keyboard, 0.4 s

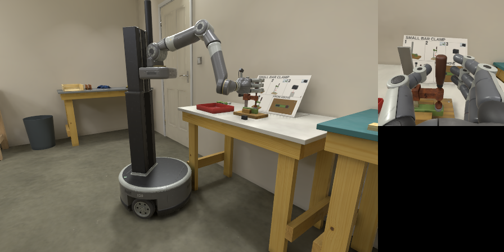R 429 74 1329, 83 0 55, 55 0 -83, 44, tips 0 -35 176, 30 37 181, 0 33 178, -30 39 181. Base. Camera 1043, 0 25 97, 100 1 0

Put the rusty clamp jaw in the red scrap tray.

> x13 thumb 0 11 0 index 0 -12 -2 middle 0 -10 0 ring 0 -10 -2
